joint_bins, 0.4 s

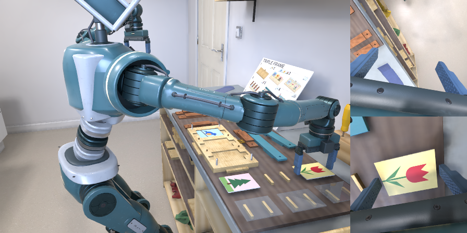R joints 76 58 -84 61 -94 81 -67, 524 -484 35, 0 0 -100, 94 -34 0, 110. L joints 135 76 -97 120 -60 115 -102, 302 331 326, 0 -1 -100, -47 88 -1, 110. Torso joints 377. Base. Camera -243 -872 515, 49 79 -36, 84 -54 -2

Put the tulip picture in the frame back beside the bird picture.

128 128 128 128 128 128 128 216 128 128 128 128 128 128 128 255 128 128 128 128
